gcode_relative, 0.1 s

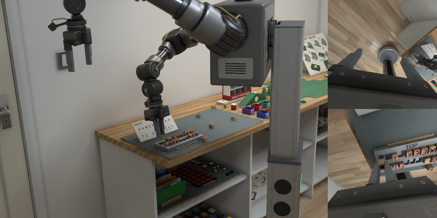R 432 -115 79, -17 9 -98, -49 -87 0, 15. L 563 289 473, 0 0 -100, 0 -100 0, 110. Base. Camera -202 1567 750, 33 -90 -30, -94 -33 -4

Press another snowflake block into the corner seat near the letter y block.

T1 G91 G1 X-0.1 Y-0.2 Z-1.9 A0.0 B0.0 C0.0 S7.8
